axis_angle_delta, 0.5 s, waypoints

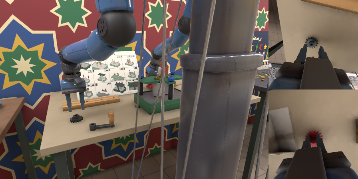R 605 -219 43, 34 1 -94, 1 -100 0, 23. L 317 308 61, 0 0 -100, 0 -100 0, 42. Base. Camera -396 331 337, 88 -37 -29, -39 -92 -2

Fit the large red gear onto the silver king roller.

right position: -13.4 4.8 14.2; rotation: 0.00 0.00 1.00 21.9; gripper: 0.0
left position: -0.1 0.0 0.0
base: 0.0 0.0 0.0
